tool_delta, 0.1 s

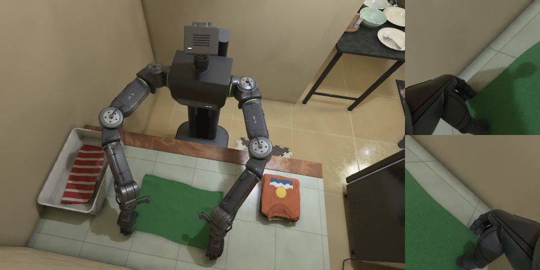R -274 1035 108, 1 100 2, -22 2 -98, 51, tips 13 8 105, 18 71 105, 3 72 105, -11 72 102, -22 69 93. L 57 1035 23, 0 100 2, 22 -2 98, 51, tips 12 -8 105, 17 -71 105, 3 -72 105, -11 -72 102, -23 -74 92. Base. Camera 1909, 2 89 46, 100 -2 0

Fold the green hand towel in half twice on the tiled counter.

R499501504500500500498t500501499i500497500m500500500r500495500l499501499 L500500504500500500502t500502500i500500500m500500500r500500500l500500500 B500500500
